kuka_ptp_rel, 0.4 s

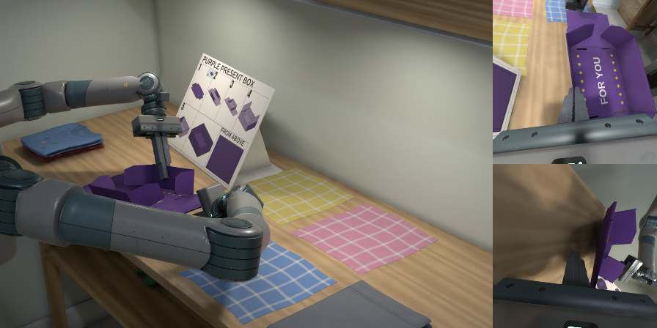R joints 79 66 -95 112 -46 37 -158, 549 -177 824, 11 85 -52, 6 51 86, 0. L joints 82 26 -80 74 -59 82 -49, 638 21 858, -32 -58 -75, -95 18 27, 2. Torso joints 565. Base. Camera -564 -1524 1754, 64 65 -41, 71 -71 -3

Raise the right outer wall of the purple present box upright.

R: PTP_REL {A1 0.87, A2 -0.07, A3 -0.39, A4 0.23, A5 -0.96, A6 0.26, A7 1.39}
L: PTP_REL {A1 1.17, A2 -1.08, A3 -1.62, A4 0.30, A5 -1.87, A6 0.47, A7 2.16}
L: GRIP(0.2)
